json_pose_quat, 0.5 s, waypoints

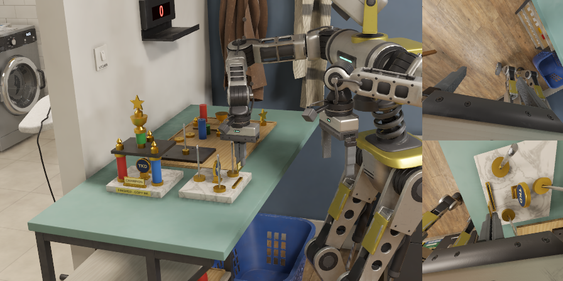R 417 -79 86, 0 -1 -100, 80 -60 0, 2. L 308 351 229, 0 0 -100, 0 -100 0, 110. Base. Camera 937 1616 793, -23 -91 -34, -96 26 -5
{"right": {"position": [0.417, -0.079, 0.086], "rotation": [0.002, 0.894, 0.447, -0.003], "gripper": 0.002}, "left": {"position": [0.308, 0.351, 0.229], "rotation": [0.001, 1.000, 0.000, 0.000], "gripper": 0.110}, "base": [0.000, 0.000, 0.000]}

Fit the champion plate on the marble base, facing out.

{"right": {"position": [0.437, -0.056, 0.063], "rotation": [0.000, 0.897, 0.441, -0.001], "gripper": 0.000}, "left": {"position": [0.307, 0.351, 0.229]}, "base": [0.000, 0.000, 0.001]}
